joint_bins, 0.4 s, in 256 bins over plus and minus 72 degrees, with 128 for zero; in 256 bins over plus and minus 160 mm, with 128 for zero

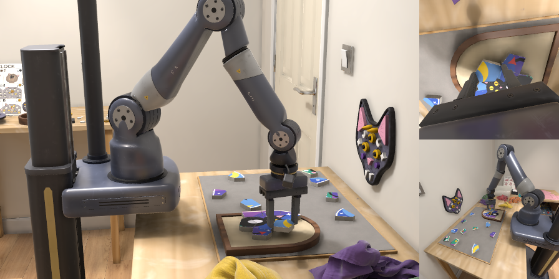R joints 28 47 99 0 34 52, 421 -193 62, 0 0 -100, -99 -16 0, 55. Torso joints 537. Base. Camera 89 -1400 611, 12 96 -26, 99 -13 -1

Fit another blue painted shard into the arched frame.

128 130 129 128 125 128 114 128 128 128 128
